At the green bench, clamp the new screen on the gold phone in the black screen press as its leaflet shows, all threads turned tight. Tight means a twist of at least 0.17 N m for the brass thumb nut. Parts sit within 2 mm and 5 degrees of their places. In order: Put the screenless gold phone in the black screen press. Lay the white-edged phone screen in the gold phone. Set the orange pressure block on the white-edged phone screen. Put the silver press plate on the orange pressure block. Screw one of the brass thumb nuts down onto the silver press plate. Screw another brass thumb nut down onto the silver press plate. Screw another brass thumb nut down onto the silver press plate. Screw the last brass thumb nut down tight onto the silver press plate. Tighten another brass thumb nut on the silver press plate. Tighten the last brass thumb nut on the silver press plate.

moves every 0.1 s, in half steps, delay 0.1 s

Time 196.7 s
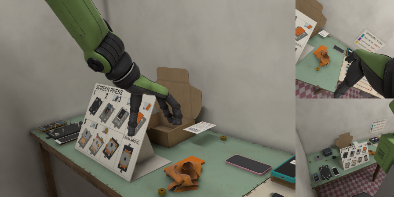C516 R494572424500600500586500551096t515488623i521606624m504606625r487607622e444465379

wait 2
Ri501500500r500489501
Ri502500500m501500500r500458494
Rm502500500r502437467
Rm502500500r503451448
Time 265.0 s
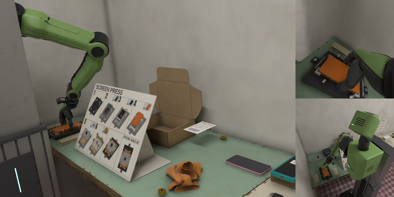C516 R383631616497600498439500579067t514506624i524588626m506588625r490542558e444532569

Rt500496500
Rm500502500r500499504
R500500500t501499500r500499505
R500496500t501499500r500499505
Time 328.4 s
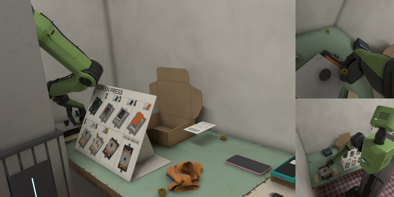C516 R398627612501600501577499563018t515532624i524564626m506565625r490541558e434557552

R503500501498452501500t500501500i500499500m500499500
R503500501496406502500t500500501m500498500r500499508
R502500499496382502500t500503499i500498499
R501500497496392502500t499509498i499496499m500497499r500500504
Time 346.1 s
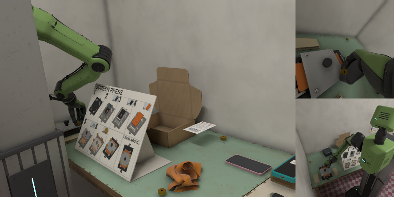C516 R398627612500600499542501591017t516531624i523562625m506562624r490540562e446544553

R500500500499528498500t501505499i500498499m500497499r500500501
R501500502498440501500t500500501i500500501m500499500r500500505
R503500501496388502500
R502500499496392502500t498502500
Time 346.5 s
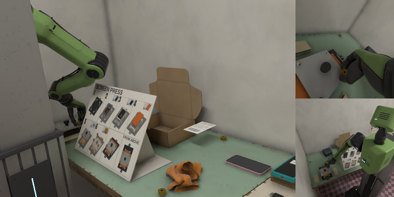C516 R398627612500600499544501590020t516529625i524563626m506563625r490540564e442550552

R499500498498474501500i500499499m500499500
R497500499503564501500t498503499
R496500500504614500500i500498499
R496500500504608498500t501500498i500502499m500503500
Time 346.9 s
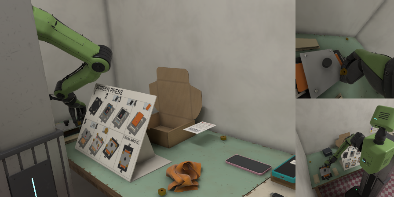C516 R398627612499600499542501591020t514529625i524563625m506563625r490540566e446544553

R499500498499528498500t501498499i499504500m500504500
R503500501497438499500t501502499i499499500m500498500
R506498499496388500500t501506499m500495499
R501498497496394502500t502516496i499492498m500491497r500500498
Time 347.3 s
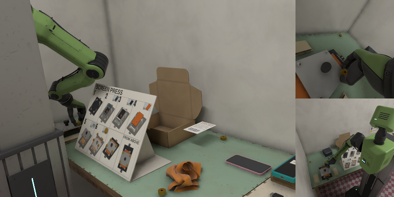C516 R398627612500600499544501590022t514528624i523565625m506565626r490540566e442550552

R499500498498472501500t503525492i499489497m499489495r500500497
R498500501503562501500t501523492i499489496r500500497
R498500501504614500500t501520494i499490497m500492497r500500497
R498500501504608498500t501514496i499494498m500495498
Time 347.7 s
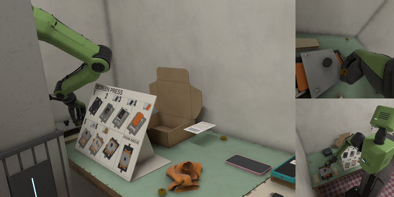C516 R398627612500600499542501591016t514531624i524562625m506562625r490540563e446544553

R498500501501528497500t502505499i499498500m500498499r500500501
R501500502498438501500t501499500i500500501m500499500r500500505
R503500501496388502500t502499500
R502500499496394502500t501501501i500499500
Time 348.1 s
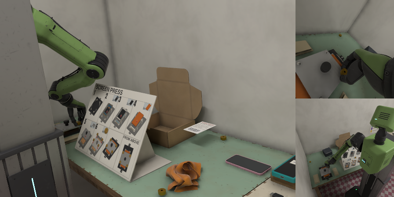C516 R398627612500600499543501590020t515529624i524564626m506564625r490540565e442550552

R500500500498474501500t500502500m501499500
R498500501503562501500i499498499
R496500500504614500500t500503499
R495500498504608498500t501500499i499503499m500504500
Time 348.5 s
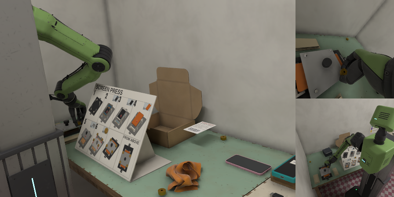C516 R398627612499600499542501591020t515528625i524563626m507563625r490540566e446544553

R497500499499528498500t501499500i500504500m499504500
R503500501497440499500t501502500i500499500m499498500
R506498499496390500500t500506499i500497500m500495499r500500499
R503500497496394502500t501515496i499493498m500492497r500500497
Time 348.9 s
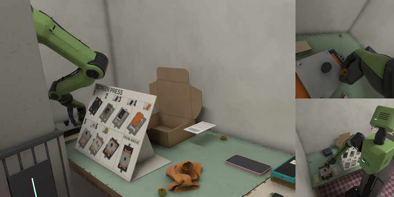C516 R398627612500600499544501590022t516528625i523565625m506565626r490540566e442550552

R499500498498472501500t501522493i499491497m500490496
R498500501503562501500t500517494i499492497m499492496r500500497
R498500501504614500500t500516495i499492498m499493498r500500497
R498498501504608498500t501511497i499495499m500495499r500500498
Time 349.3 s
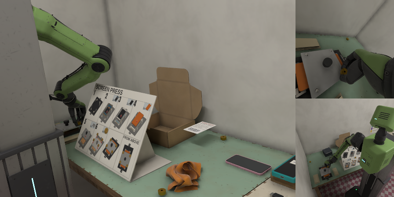C516 R398627612500600499542501591017t515531624i524563625m506563625r490540563e446544553

R500498500501528497500t501504499i500499499m501498499r500500501
R501500502498440501500t501500500i500501500m500499500r500500505
R503500501496388502500t501505499i500498500m500497499r500500503
R502500499496392502500t500512497i499497500m500496499r500501498
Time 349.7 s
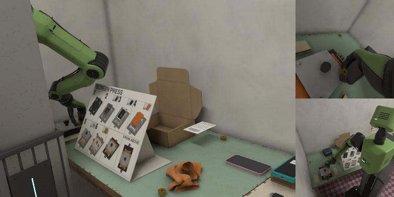C516 R398627612500600499544501590020t516529624i524564625m506564625r490540565e442550552

R500500500498472501500t500515496i499494499m500495498r500500497
R498500501502564499500t499513496r500500497
R498500501504614498500t499511497i499496499m500496499r500500497
R497500499504616498500t501509498i500498499m500497499
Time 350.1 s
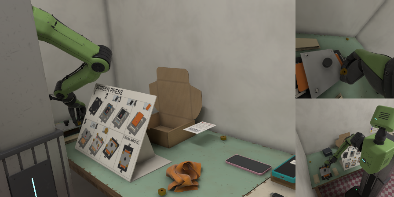C516 R398627612500600500551500586018t514531624i524563625m506564625r490541561e442549552

R497500499504578498500t502508498r500501497
Rt502506498i500498499
Rt502505499
R500500500500502500500t502504500i499499500m500497499r500501500
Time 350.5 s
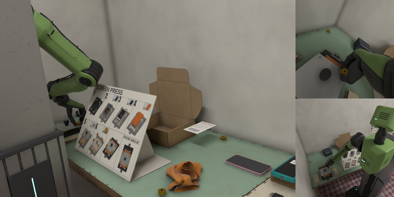C516 R398627612501600501577499564018t514531624i524564625m506565625r490542558e434557551

R500500500500494500500t502504499
R503500501498452501500t500502500i500499500m500499500r500500501
R503500501496406502500t501500500i500498500m500498500r500497507
R503500501496382502500r500498507
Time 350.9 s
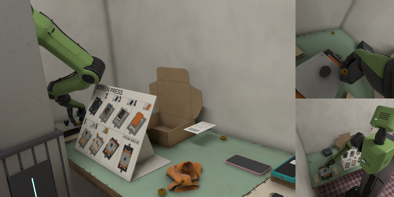C516 R398627612500600500561500579020t515530625i524564625m506564626r490542559e437554551

R502500499496392502500r500499506
R499500498498474501500i500498500m500498499
R497500499502564499500t499503499
R496500500504614500500t500504499
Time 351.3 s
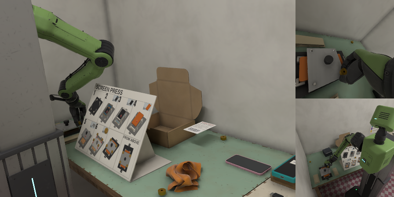C516 R398627612500600498523501597020t514529625i524564626m506563625r490540566e449539555

R495500498504606498500t501500499i499502499m500504500
R499500498500528500500t501498499i499504499
R503500501497438499500t501502500i499499500m500498500
R507498501496388500500t501505500i500496500m500496499r500500499
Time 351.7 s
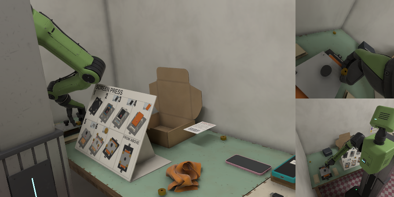C516 R398627612500600500561500579023t515528624i523566625m506567625r490540566e438554551

R501500497496392502500t501515496i499491498m500492497r500500498
R499500498498474501500t502525491i499488496m499489495r500500497
R498500501503562501500t500520493i499489496m499491496r500500497
R498500501504614500500t500517495i499491497m500494498r500500497
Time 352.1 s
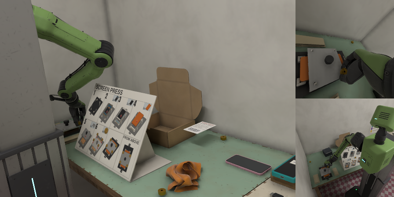C516 R398627612500600498523502597017t516531624i524562625m506563624r490540564e449540555

R497500499504608498500t501512497i499494499m500496499
R500500500501528497500t502504499i499498500m500498500r500500501
R501500502497438499500t501499500i499500500m500499500r500500504
R503500501496388502500t502499501
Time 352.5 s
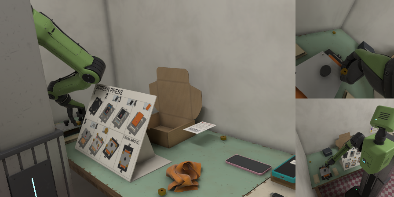C516 R398627612500600500561500579018t515530624i524563626m506564625r490540563e438554551

R502500499496392502500
R499500498498472501500t500503500
R497500499503562501500t500507498i499496499m500498499r500500499
R496500500504614500500r500500497
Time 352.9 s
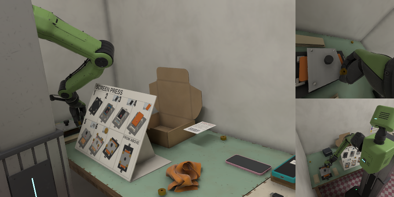C516 R398627612500600498523502597020t515529625i524564625m506563625r490540566e449540555

R496500500504608498500t502505499i500498500m500499500r500500498
R498500501499528498500t501500500i500499500m500499500r500500501
R503500501497440499500t501500500i500499500m500498500r500500503
R504500500496388502500t501500500
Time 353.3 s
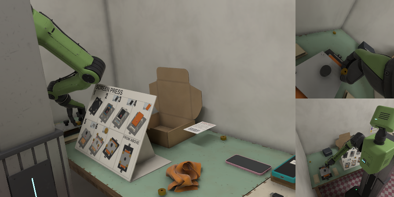C516 R398627612500600500561500579020t515530624i524564626m506565626r490540564e438554551

R501500497496392502500t500502500
R499500498498472501500m500498500
R498500501503562501500t500503499i500498499
R497500499504614500500
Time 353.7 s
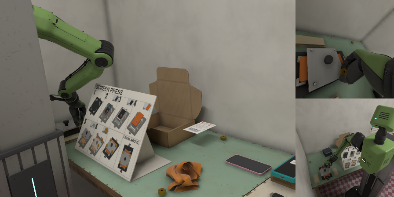C516 R398627612500600498522501597020t515529625i524563626m506563626r490540566e449540555

R497500497504610498500t501500499i500503499m500502499
R497500499499530498500t501499500i500504500m500503499
R503500501497440499500t501502500i499499500m500497499
R506498499496388500500t500508498i499495499m500492498r500500499
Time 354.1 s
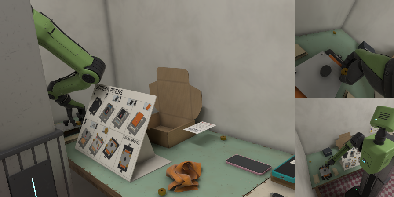C516 R397627612500600500561500579023t516529624i524566625m506567625r490540566e438554551

R504500498496392502500t501517495i499491498m500489497r500500497
R500500500499474503500t501523492i499489497m499488496
R498500501503564501500t500520493i499490497m499490496r500500497
R497500499504614498500t500518494i499493498m500493497r500500497
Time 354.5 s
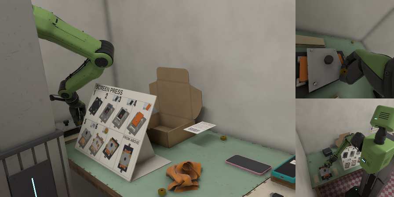C516 R398627612500600499523502597017t516530624i524562625m506562625r490540563e449540555

R497498499503608497500t501512497i499496499m500495498r500500498
R500498500502528499500t501504499i499499499m500497499r500500501
R501500502498438501500t501500501i499500501m500499500r500500505
R503500501496388502500
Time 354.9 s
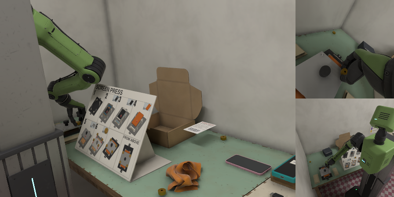C516 R398627612500600500561500579019t515530624i524563625m506563625r490540562e438554551

R501500497496394502500t500505499
R499500498498472501500t499509498i500498499m500497499r500501498
R498502501502562499500t499507498m500498499r500500497
R496500502504614498500t498505499i500499499r500500497
